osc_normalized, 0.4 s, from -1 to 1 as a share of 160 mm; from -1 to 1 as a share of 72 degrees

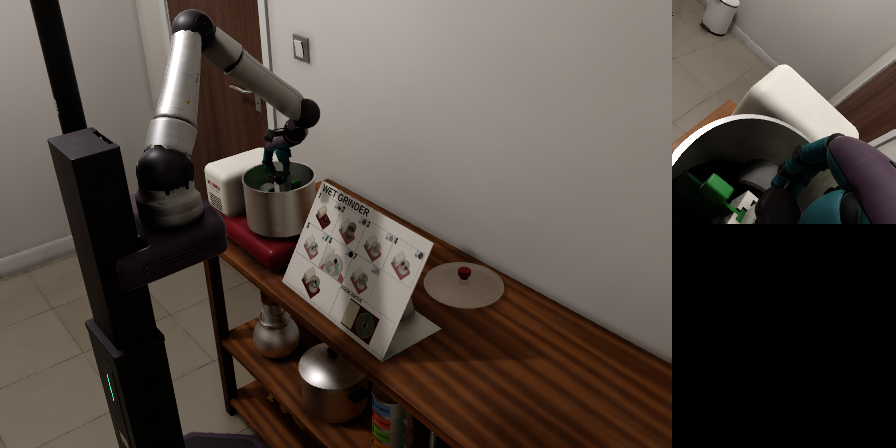R 480 206 235, 0 0 -100, -9 100 0, 35, tips 15 23 124, 25 72 125, 7 73 125, -9 40 59, -21 40 54. Base. Camera -463 -1245 1054, 54 68 -50, 77 -63 -3

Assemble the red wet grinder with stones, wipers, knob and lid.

[-0.011, 0.007, -0.005, -0.003, -0.007, -0.656, 0.58, 0.000, -0.027, 0.012, 0.000, 0.018, 0.007, -0.004, 0.020, 0.007, -0.006, 0.006, -0.004, -0.002, 0.005, -0.007, 0.000, 0.000, 0.000]
